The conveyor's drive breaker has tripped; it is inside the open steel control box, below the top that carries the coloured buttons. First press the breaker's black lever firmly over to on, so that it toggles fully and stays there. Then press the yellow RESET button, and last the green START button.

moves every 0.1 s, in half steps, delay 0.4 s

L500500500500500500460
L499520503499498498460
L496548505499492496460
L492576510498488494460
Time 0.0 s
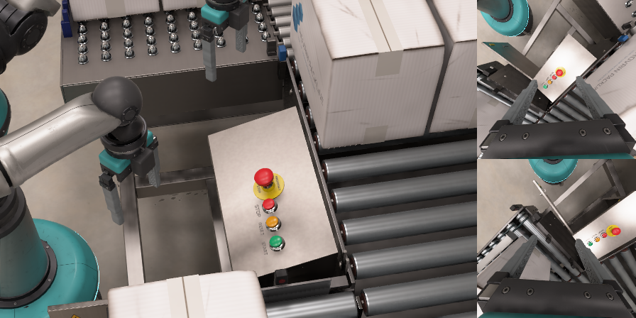C551 R455752436500600500559500581080e397697401 L490742506500600500559500581080e446688556

L491592511497486492460
L491600511496484491460
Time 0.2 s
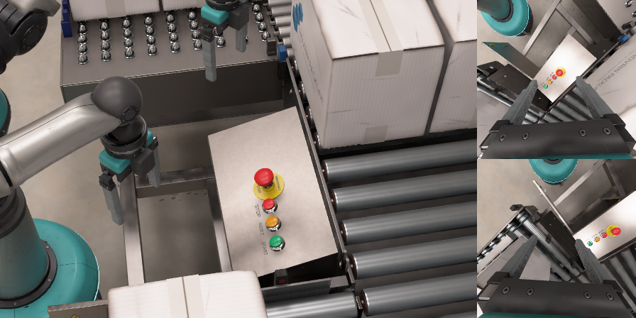C551 R455752436500600500559500581080e397697401 L490745506501600500558499582067e446688557

L489600509496484491460
L488600511496484491465
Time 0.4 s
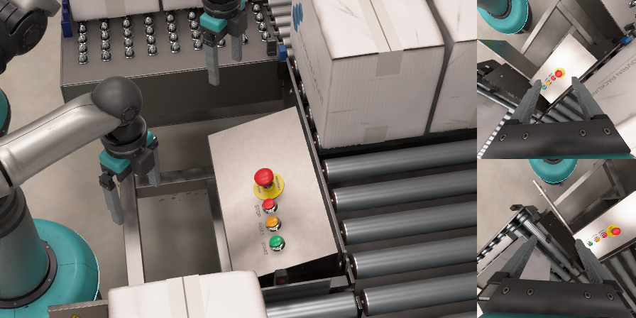C551 R455752436500600500559500581080e397697401 L490751507503600500555498584053e446692560

L487600509496484491500
L486600507498482489500
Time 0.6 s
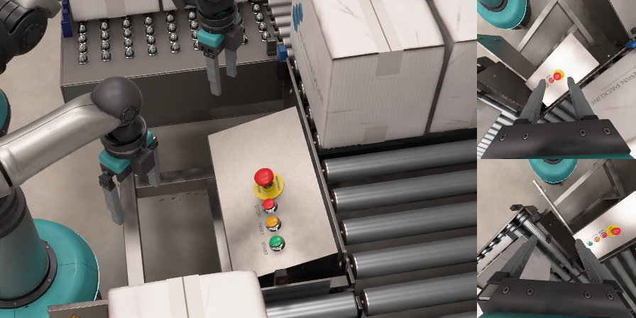C551 R455752436500600500559500581080e397697401 L489762508506600499550498587035e446698564

L483600504498482489500
L481598503497482488500
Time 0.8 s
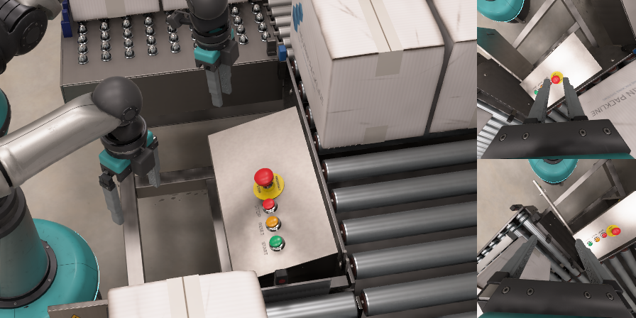C551 R455752436500600500559500581080e397697401 L487773510510600498544497590017e445706567

L478598503496480486500
L476596499496478486500
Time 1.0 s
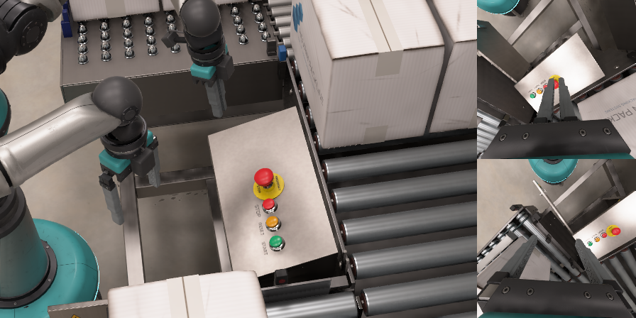C551 R455752436500600500559500581080e397697401 L486786511515599498536496593000e445713569

L473596496497478485500
L468594492498476482500
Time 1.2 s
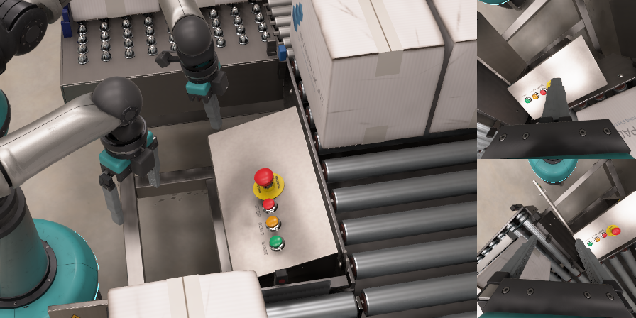C551 R455752436500600500559500581080e397697401 L484794511518598498532496595000e445718571

L463590488497474481500
L463582484497474478500
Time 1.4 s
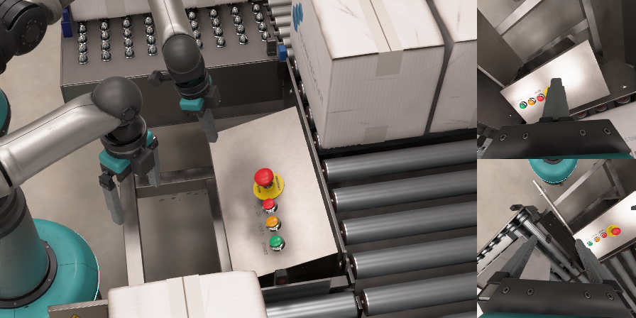C551 R455752436500600500559500581080e397697401 L481805511523597498524496597000e444725571

L467574483498476475500
L478568486499478469500
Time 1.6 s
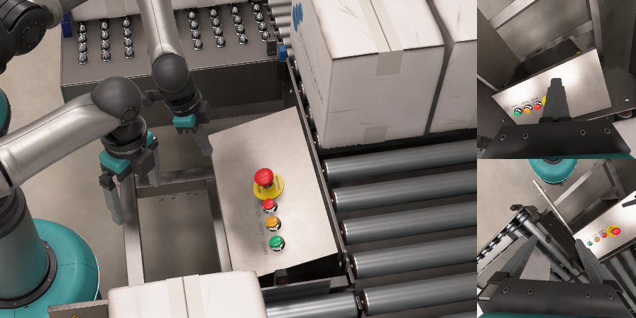C551 R455752436500600500559500581080e397697401 L477817509531595500513496599000e442738572

L491562489500482467500
L503556493500488467500
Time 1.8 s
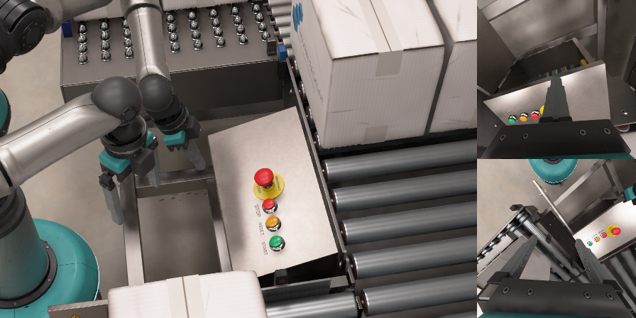C551 R455752436500600500559500581080e397697401 L473826507538592502503496600000e437751570

L511552498500490464500
L519546499502492463500
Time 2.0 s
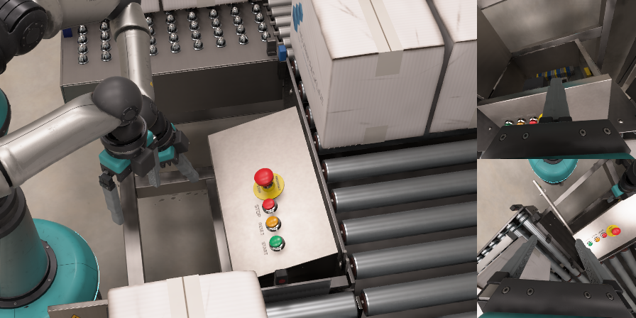C551 R455752436500600500559500581080e397697401 L471832506545589505496496600000e431762568

L524542501502494463500
L531538503502498463500
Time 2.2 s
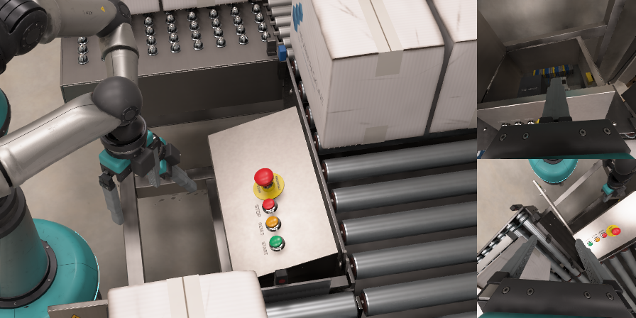C551 R455752436500600500559500581080e397697401 L472838505555583507491497600000e426770565

L534534504502498463500
L534528504504500466500
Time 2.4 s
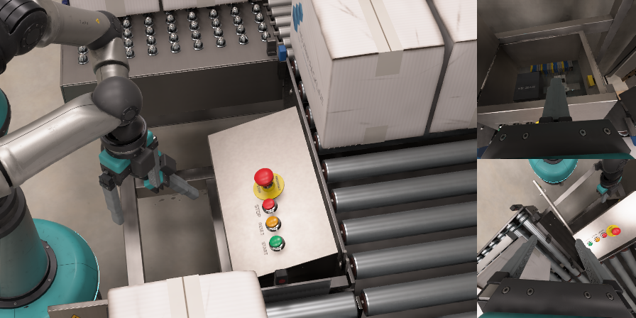C551 R455752436500600500559500581080e397697401 L474844505568573511486498599000e421776561

L529524504503500472500
L522516504502500477500
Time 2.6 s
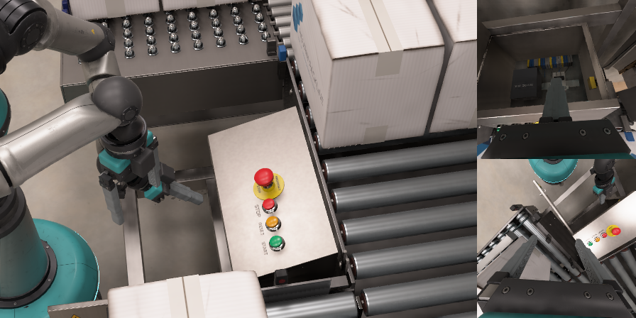C551 R455752436500600500559500581080e397697401 L476848506575565512485499599000e417780558

L514510503500500486500
L507504500
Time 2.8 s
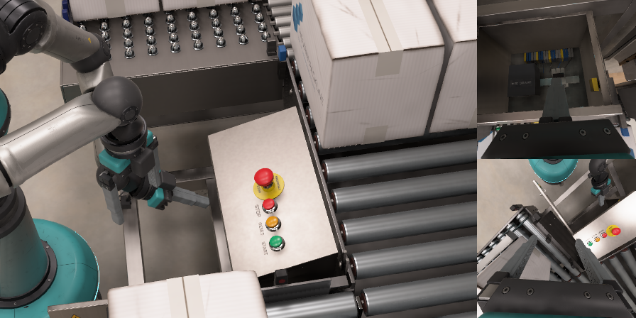C551 R455752436500600500559500581080e397697401 L480851506583555513485499599000e415783554

hold
L501500502
